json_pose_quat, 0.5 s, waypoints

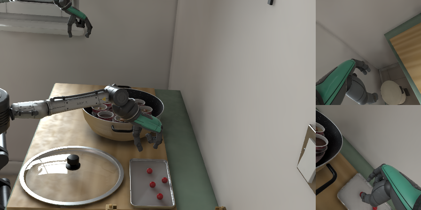R 558 -437 100, 7 1 -100, 100 -2 7, 20, tips 15 22 125, 15 71 126, 6 44 74, -10 40 66, -21 39 60. L 504 415 215, 0 0 -100, -100 1 0, 62, tips 15 -8 125, 24 -86 126, 7 -85 125, -10 -41 66, -21 -39 59. Base. Camera 147 -1441 744, 36 83 -42, 93 -35 9
{"right": {"position": [0.558, -0.437, 0.100], "rotation": [0.021, 0.713, 0.700, 0.027], "gripper": 0.020, "thumb": [0.015, 0.022, 0.125], "index": [0.015, 0.071, 0.126], "middle": [0.006, 0.044, 0.074], "ring": [-0.010, 0.040, 0.066], "little": [-0.021, 0.039, 0.060]}, "left": {"position": [0.504, 0.415, 0.215], "rotation": [0.000, 0.705, -0.710, 0.000], "gripper": 0.062, "thumb": [0.015, -0.008, 0.125], "index": [0.024, -0.086, 0.126], "middle": [0.007, -0.085, 0.125], "ring": [-0.010, -0.041, 0.066], "little": [-0.021, -0.039, 0.059]}, "base": [0.000, 0.000, 0.000]}

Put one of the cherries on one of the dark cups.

{"right": {"position": [0.561, -0.465, 0.073], "rotation": [0.026, 0.743, 0.668, 0.020], "gripper": 0.017, "thumb": [0.015, 0.025, 0.124], "index": [0.015, 0.069, 0.126], "middle": [0.006, 0.043, 0.074], "ring": [-0.010, 0.040, 0.067]}, "left": {"thumb": [0.015, -0.009, 0.125], "middle": [0.007, -0.084, 0.126], "ring": [-0.010, -0.041, 0.065], "little": [-0.022, -0.039, 0.059]}}
